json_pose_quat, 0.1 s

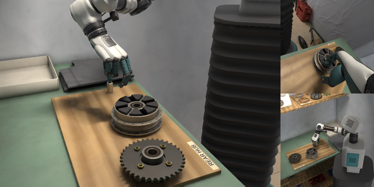R 408 -418 122, 0 0 -100, 41 91 0, 39, tips 15 19 124, 24 74 125, 6 74 125, -10 40 65, -21 39 59. Base. Camera 1164 -125 471, -86 -25 -44, -28 96 0
{"arm": {"position": [0.408, -0.418, 0.122], "rotation": [0.002, 0.209, 0.978, 0.000], "gripper": 0.039, "thumb": [0.015, 0.019, 0.124], "index": [0.024, 0.074, 0.125], "middle": [0.006, 0.074, 0.125], "ring": [-0.010, 0.040, 0.065], "little": [-0.021, 0.039, 0.059]}, "base": [0.000, 0.000, 0.000]}

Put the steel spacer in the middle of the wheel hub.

{"arm": {"position": [0.372, -0.440, 0.112], "rotation": [0.000, 0.101, 0.995, 0.004], "gripper": 0.040, "index": [0.024, 0.073, 0.125], "little": [-0.021, 0.039, 0.060]}}
